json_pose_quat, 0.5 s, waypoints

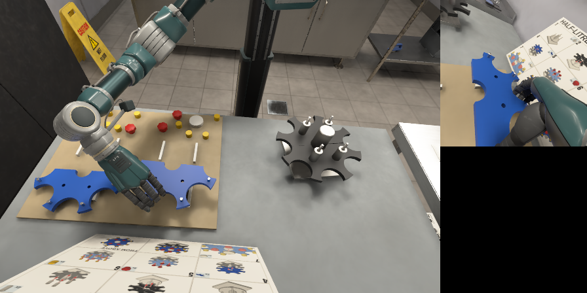R 529 -477 86, 0 15 -99, 77 63 10, 96, tips 26 -25 116, 21 91 126, 2 85 126, -15 90 124, -29 107 100. Base. Camera 808 -357 611, -58 13 -81, 17 98 4
{"arm": {"position": [0.529, -0.477, 0.086], "rotation": [0.029, -0.425, -0.902, -0.067], "gripper": 0.096, "thumb": [0.026, -0.025, 0.116], "index": [0.021, 0.091, 0.126], "middle": [0.002, 0.085, 0.126], "ring": [-0.015, 0.090, 0.124], "little": [-0.029, 0.107, 0.100]}, "base": [0.000, 0.000, 0.000]}

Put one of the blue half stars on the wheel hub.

{"arm": {"position": [0.529, -0.299, 0.145], "rotation": [0.029, -0.395, -0.915, -0.076], "gripper": 0.084, "thumb": [0.015, -0.011, 0.121], "index": [0.027, 0.066, 0.124], "middle": [0.003, 0.065, 0.122], "ring": [-0.018, 0.067, 0.122], "little": [-0.028, 0.107, 0.100]}}
